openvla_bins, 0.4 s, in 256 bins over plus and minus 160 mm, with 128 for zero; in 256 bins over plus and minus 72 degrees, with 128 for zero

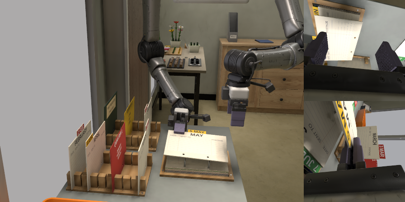R 100 116 1189, -14 47 -87, 3 -88 -48, 2. L 264 47 1027, 0 94 33, -12 32 -94, 94. Camera 593, 0 -95 -32

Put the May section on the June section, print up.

131 133 132 128 129 125 0 128 128 128 128 128 128 255
